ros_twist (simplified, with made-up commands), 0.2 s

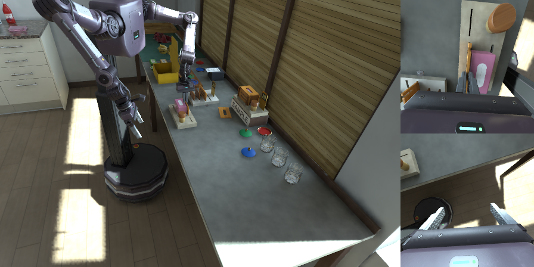R 300 -458 1003, 34 11 -93, 31 -95 0, 110. L 402 31 897, 2 0 -100, -86 -50 -2, 5. Base. Camera 723 -1300 1691, -12 78 -61, 98 20 6

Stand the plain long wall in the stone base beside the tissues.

right_twist: {linear: {x: 0.000, y: 0.000, z: 0.000}, angular: {x: 0.00, y: 0.00, z: 0.00}}
right_gripper: {position: 0.110}
left_twist: {linear: {x: -0.001, y: -0.001, z: -0.002}, angular: {x: 0.00, y: 0.00, z: 0.00}}
left_gripper: {position: 0.020}
cmd_vel: {linear: {x: 0.000, y: 0.000}, angular: {z: 0.00}}
